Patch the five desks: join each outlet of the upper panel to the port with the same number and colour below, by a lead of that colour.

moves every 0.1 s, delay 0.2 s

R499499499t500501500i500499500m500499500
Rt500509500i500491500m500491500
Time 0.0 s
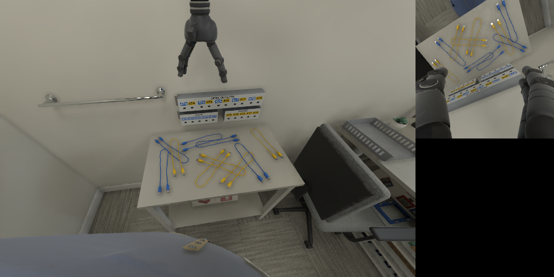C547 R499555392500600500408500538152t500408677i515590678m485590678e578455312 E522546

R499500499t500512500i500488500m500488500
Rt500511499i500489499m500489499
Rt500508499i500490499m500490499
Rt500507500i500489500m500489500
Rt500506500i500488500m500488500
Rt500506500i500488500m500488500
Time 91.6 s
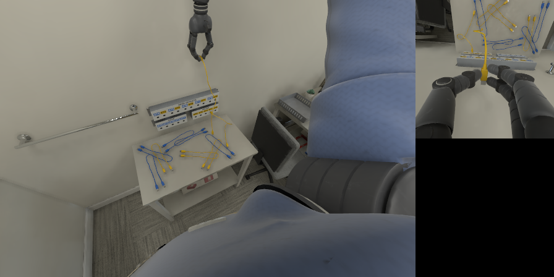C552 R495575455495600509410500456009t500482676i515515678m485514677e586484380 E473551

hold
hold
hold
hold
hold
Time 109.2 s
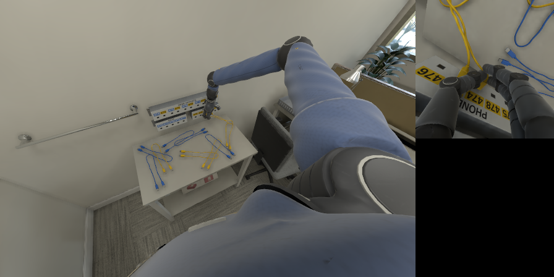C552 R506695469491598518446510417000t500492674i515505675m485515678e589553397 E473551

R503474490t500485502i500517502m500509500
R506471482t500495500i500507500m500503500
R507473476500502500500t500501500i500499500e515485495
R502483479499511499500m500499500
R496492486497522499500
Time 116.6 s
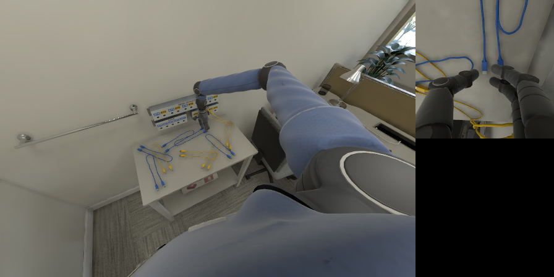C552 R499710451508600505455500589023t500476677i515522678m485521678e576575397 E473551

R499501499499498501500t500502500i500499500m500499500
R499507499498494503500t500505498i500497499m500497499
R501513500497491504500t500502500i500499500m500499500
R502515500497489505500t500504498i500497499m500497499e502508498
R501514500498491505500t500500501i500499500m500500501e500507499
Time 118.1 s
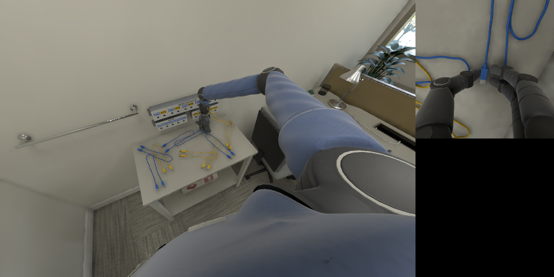C552 R499721452500600500441500581019t500478676i515520678m485520678e575581397 E473551

hold
R499498498m500499500
R499501499i500499500m500499500
R499503499
R500504499
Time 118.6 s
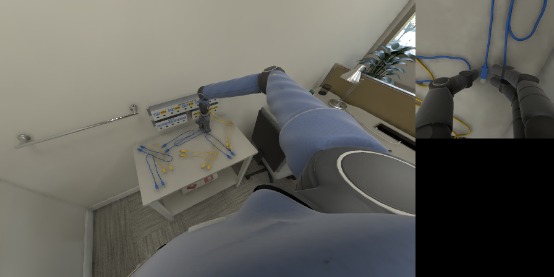C552 R498720451500600500441500581023t500477676i515522678m485522678e576580396 E473551

R500502498
R500501498
Ri500501500
Rm500501500
Rt500503500i500496500m500496500
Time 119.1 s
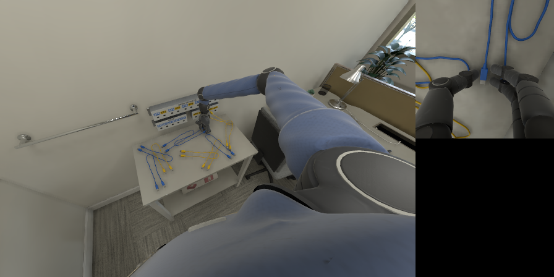C552 R498721451500600500441500581022t500477676i515521678m485521678e575581396 E473551

Rt500504500
hold
Rt500504500i500496500m500496500
Rt500504500i500496500m500496500
Rt500504500i500496500m500496500
Rt500499500i500501500m500496500
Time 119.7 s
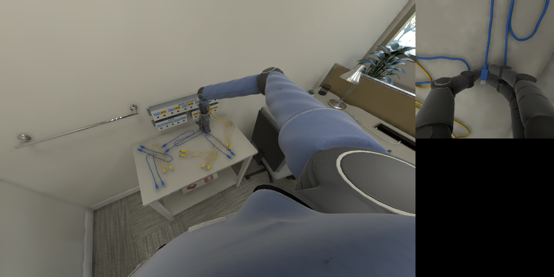C552 R498721451500600500441500581013t500480676i515516678m485516678e575581396 E473551

Rt500502499i500499499m500499499
Rt500506498i500496499m500497499
Rt500509497i500493498m500496498
Rm500495498
hold
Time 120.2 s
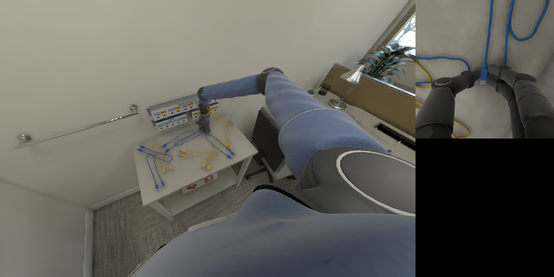C552 R498721451500600500441500581011t500482676i515515678m485515678e575581396 E473551

Rm500495498
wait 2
R500495498t500512496i500490497m500491497
R500489498t500516493i500487495m500489495
R500482498
R500476497t500516493m500488495
R499467495i500487495e506483502
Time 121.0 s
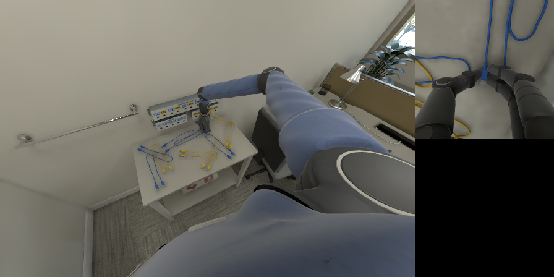C552 R498720451500600500441500581009t500483676i515515678m485514677e576580396 E473551

R496461490e507479502
R489461481500498500500e506481502
R481466469500496499500e500487502
R473470457500494498500e493488503
R468472449501493498500e488488504
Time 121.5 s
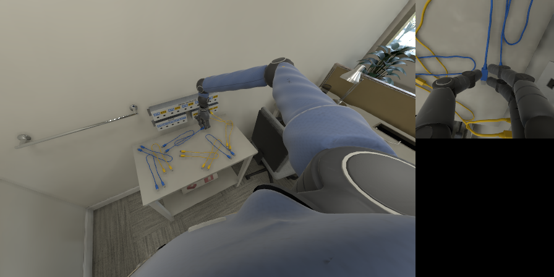C552 R495702445500600501439499580009t500483676i515515678m485514677e582569397 E473551

R465472445501493498500
R465472444500493498500
R465472444500493498500
R465472444501494498500e470489505
R464471445501494498500
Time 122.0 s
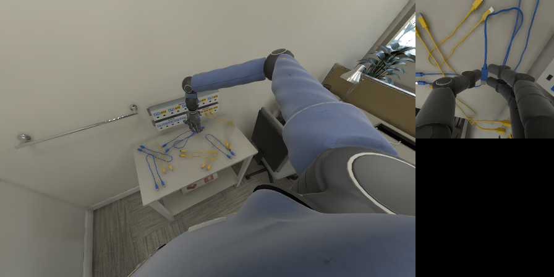C552 R479687419503600504430499572009t500483676i515515678m485514677e575563399 E473551

R465469447501493498500
R467463451500492498500
R469454457501491498500
R474443468500488499500
R480437479500485499500e481457499
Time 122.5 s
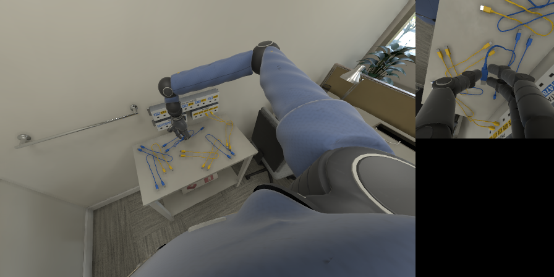C552 R462670392505600507421499562009t500483676i515515678m485514677e557554401 E473551

R486432492499484499500e490444497
R491431501499484499500e499442495
R494429508499485500500e507444493
R495430510499485500500t500515494i500486494m500488496e508445490
R495430510500485500500e507445487
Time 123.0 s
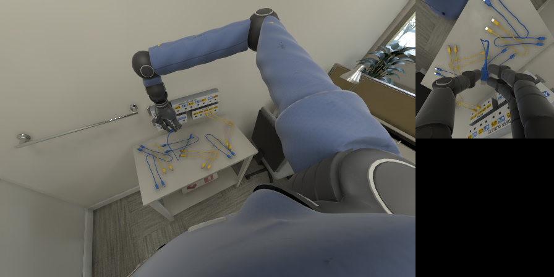C552 R454637386504600509408500538009t500483676i515515678m485514677e554527399 E473551

R495431510500485499500e506446485
R495430510500485499500e506447483
R495431509500486500500e506450482
R495435508500487500500e506454481
R496440508500487500500e504457480
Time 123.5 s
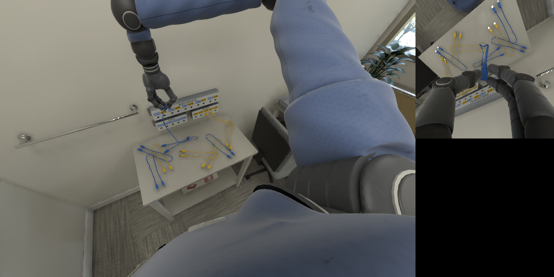C552 R451600392501600510401500512009t500483676i515515678m485514677e557497391 E473551

R497453506500490499500e502462480
R497466504500493500500e500467482
R498482501e500481489
hold
Rt500511496i500490496m500492497
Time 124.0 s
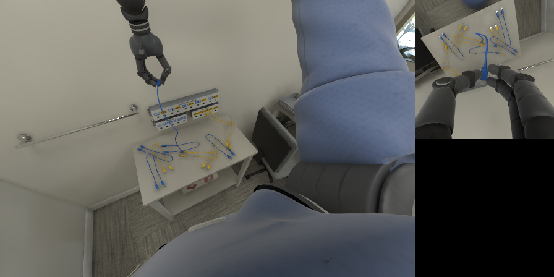C552 R450575396499600509400500493009t500483676i515515678m485514678e558478381 E473551

Rm500493497
hold
Rt500511496
hold
R499499497
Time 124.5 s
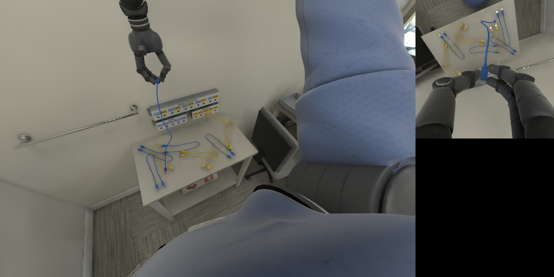C552 R450575396499600509400500493009t500482676i515515678m485514677e559478381 E473551

R499499497
hold
hold
hold
hold
